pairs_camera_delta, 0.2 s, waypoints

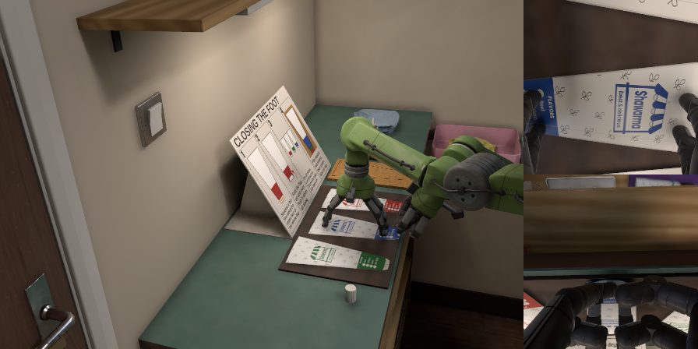R 350 138 1347, -42 71 57, -34 46 -82, 0, tips 0 0 147, 18 11 108, -18 11 108, -18 -11 109. L 241 127 1389, 5 88 47, -94 -12 33, 126, tips 18 74 146, 18 -75 146, -18 -76 146, -18 74 147. Base. Camera 1572, -6 -88 -46

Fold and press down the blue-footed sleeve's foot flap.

R: position x=-1 y=-2 z=-7 rotation rx=-0.1 ry=+0.0 rz=-0.1 thumb thumb_x=+0 thumb_y=+0 thumb_z=+0 index index_x=+0 index_y=+0 index_z=+0 middle middle_x=+0 middle_y=+0 middle_z=+0 ring ring_x=+0 ring_y=+0 ring_z=+0 | L: position x=+1 y=+3 z=+1 rotation rx=+0.0 ry=-0.1 rz=+0.2 thumb thumb_x=+0 thumb_y=+0 thumb_z=+0 index index_x=+0 index_y=+1 index_z=+0 middle middle_x=+0 middle_y=+1 middle_z=+1 ring ring_x=+0 ring_y=+1 ring_z=+0 | base forward=+0 left=+0 turn_left=+0.0
